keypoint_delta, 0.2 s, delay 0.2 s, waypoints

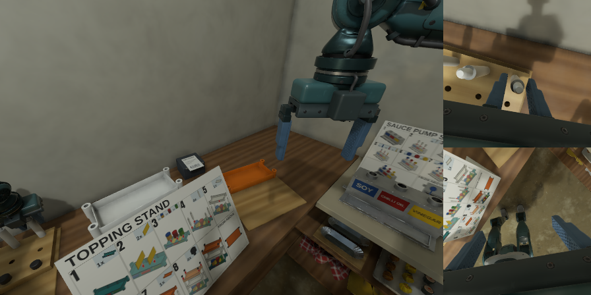R 165 167 263, 0 100 0, 100 0 -1, 110. L -628 511 369, -24 93 27, 77 1 64, 32. Base. Camera 1431, 0 51 86, 100 0 0

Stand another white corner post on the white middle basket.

R500500500 L494521505500499503500500503 B500500500
